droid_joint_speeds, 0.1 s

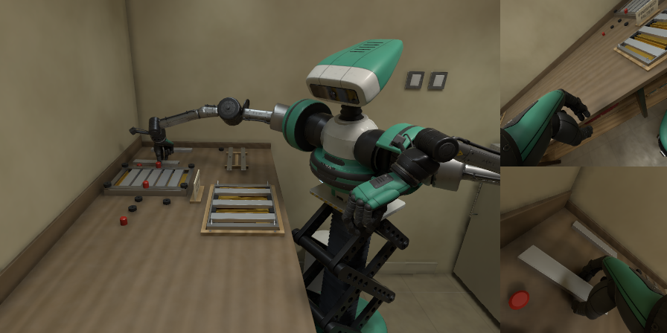R joints -66 131 21 32 109 -75 100, 471 -720 16, 0 1 -100, -54 -84 -1, 47, tips 15 16 125, 23 78 126, 6 78 125, -10 40 66, -22 40 59. L joints 96 115 -60 140 113 -70 0, 327 310 195, -1 0 -100, -88 48 1, 16, tips 15 -31 125, 23 -61 126, 7 -62 126, -10 -40 66, -21 -39 59. Torso joints 212. Base. Camera 847 685 573, -48 -79 -38, -86 51 3

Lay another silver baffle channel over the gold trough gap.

[0.00, -0.01, -0.01, 0.03, -0.01, 0.02, 0.02, 0.51, 0.000, 0.000, 0.000, 0.000, 0.000, 0.000, 0.000, 0.000, 0.000, 0.000, 0.000, 0.000, 0.000, 0.000, 0.000, 0.00, 0.00, 0.00, 0.00, 0.00, 0.00, 0.00, 0.84, 0.000, 0.000, 0.000, 0.000, 0.000, 0.000, 0.000, 0.000, 0.000, 0.000, 0.000, 0.000, 0.000, 0.000, 0.000, 0.000, 0.000, 0.000, 0.00]
